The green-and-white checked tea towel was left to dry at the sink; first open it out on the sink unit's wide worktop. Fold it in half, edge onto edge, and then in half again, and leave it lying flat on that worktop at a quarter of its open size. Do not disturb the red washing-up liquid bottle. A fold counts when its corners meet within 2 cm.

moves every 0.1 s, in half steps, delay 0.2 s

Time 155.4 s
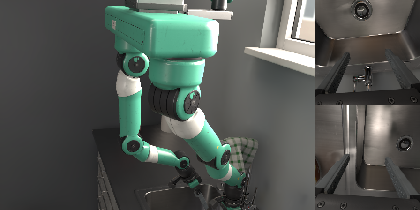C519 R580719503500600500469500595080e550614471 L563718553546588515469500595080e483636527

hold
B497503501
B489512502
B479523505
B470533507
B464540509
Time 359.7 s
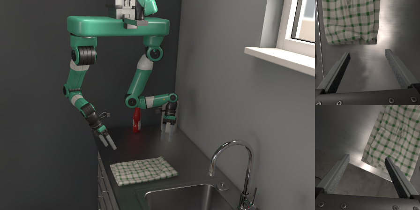C519 R449706651545588514561481423080e387639690 L525706679490592463456530585080e472651696

hold
hold
R502502499502502500500 L499500498502498500500
R504504499502502500486 L496504493503498503500
R509510496504504501500 L493508486503498505500
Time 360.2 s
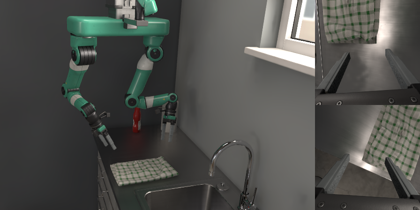C519 R449706651545588514561482423080e386639689 L525706679491592463456530585080e472651696

R514514495503504503467 L489512477504500509500
R520518492505506503500 L487514468505500512500
R527522492507506504466 L483518461507498514500
R529526490507508504500 L481522459509498514500
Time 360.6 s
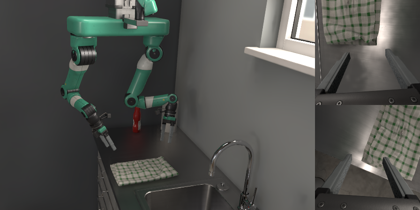C519 R450708651544588515559484421054e384641685 L524707677488593465454526585080e473651700

R531528489509510506476 L480522456510498517500
R531528489509510506500 L478524454510498517500
R531530489509510506486 L477526451508498518500
R532532487509510504500 L473530448508498516500
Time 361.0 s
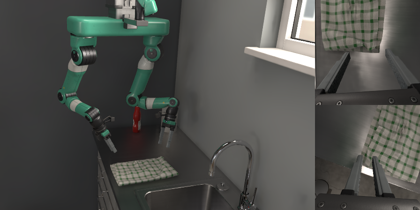C519 R455712649542589517556489418009e385645676 L521711670480593470452517586080e478652708

R532534487509510504500 L471532448508498516500
R532536487509508504500 L467534449508498516500
R530538487507508506500 L466534451509498514500
R525540489505506503500 L469534458507498512500
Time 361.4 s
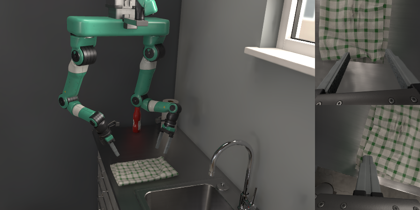C519 R460717647541589520551495414000e389649670 L517716661471592475450508586080e486654710

R521540491505506503500 L473532465506498510500
R514540495 L481526475503498507500
R507538496 L488522483
R502532499 L494516490500500502500
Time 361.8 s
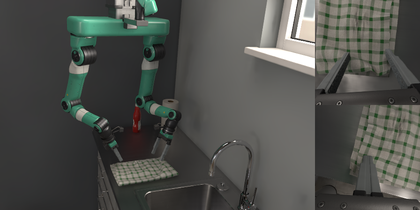C519 R464724645539589521548500412000e394652665 L512722655465591479448500586080e492655709

R500528500 L497512495
R498520500 L499508496
R498514500 L500506498
R500508500
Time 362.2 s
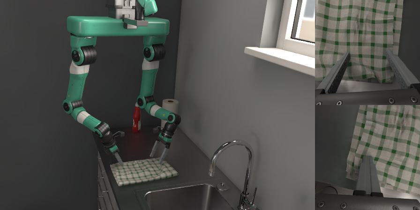C519 R465730645539589522548500412000e395652664 L511724653464591479448499586080e493655708

R500504500
hold
hold
hold
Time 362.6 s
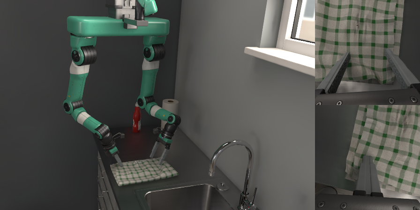C519 R465731645539589522548500412000e395652664 L511725653464591479448500586080e493655708

hold
R500502500
R500504500
hold
R500504500
hold
R498504501
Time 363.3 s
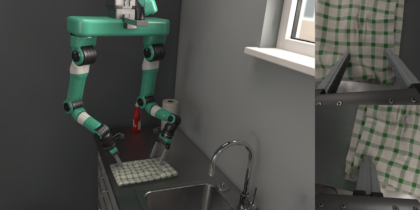C519 R465732645539589522548500412000e396653664 L511725653464591479448500586080e493655708

R495504503
R493504504
R490504506
R490504508
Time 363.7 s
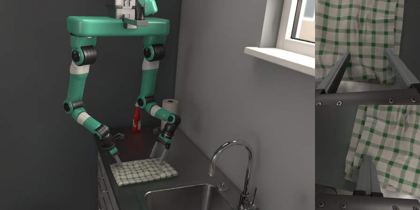C519 R465732645540589521548500412000e395652664 L511725653464591479448500586080e493655708

R488504507
hold
R493502504
hold
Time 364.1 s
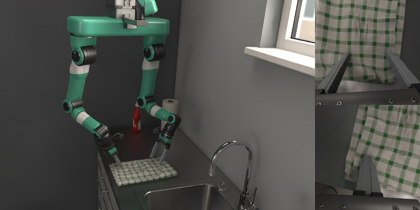C519 R463732646540589521548500412000e394652665 L511725653464591479448500586080e493655708

R495502503
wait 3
L503498503
L509494506500502500482
L520490513
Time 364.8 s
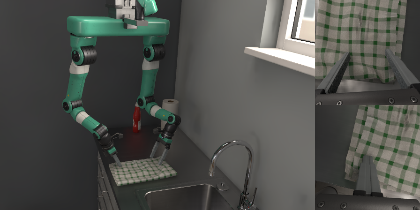C519 R463732646540589521548500412000e394652666 L511725653464591479448500586080e493655708

L530486520500504500460
R500504502 L543484527500504500463
L550486532500506500460
L555490538500508500470
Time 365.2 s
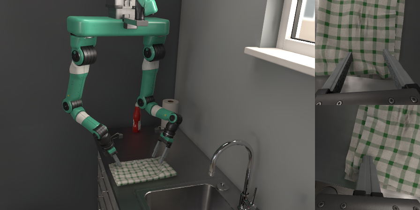C519 R463732646540589521548500412000e394652666 L514723655464591479449500586054e493656706

R498502501 L554498540502508500468
L547506534502508500500
L534514529502506500500
L522522520500506500500
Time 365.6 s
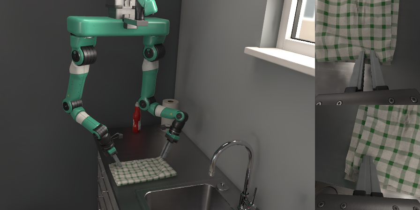C519 R463732646540589522548500412000e394652666 L523722661463591480453500588000e496656702

L509528512
R500504502 L499532504
L490534500
L488530497
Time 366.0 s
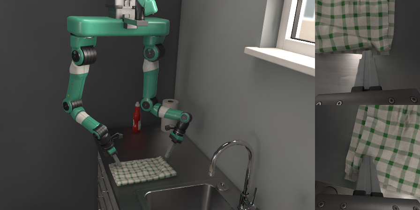C519 R463732646540589521548500412000e394652666 L527726664462590481456500590000e498656701

R498502501 L488526497
L490518498
L492514498
hold
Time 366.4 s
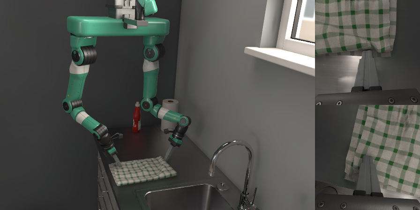C519 R463732646540589521548500412000e394652666 L525730663462591482456500590000e498656701

hold
hold
hold
hold
